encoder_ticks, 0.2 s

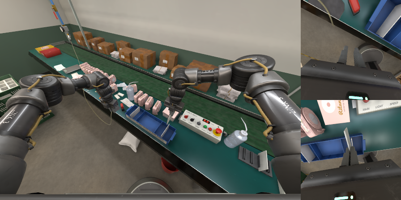R joints 96 17 -112 93 -69 5 18, 536 -144 194, -1 0 -100, -54 -84 0, 2. L joints 86 27 -109 67 -69 4 110, 611 288 134, 1 0 -100, -38 -93 0, 20. Torso joints 799. Base. Head 0 46. Camera 131 0 746, 70 0 -72, 0 -100 0
3138,2240,768,3102,1263,2104,2252,2,3025,2350,811,2816,1260,2093,3302,20,799,0,0,2048,2047,2569

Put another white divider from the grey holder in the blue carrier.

3112,2148,778,3013,1260,2107,2279,0,3024,2350,811,2816,1260,2094,3302,20,799,0,0,2048,2047,2569
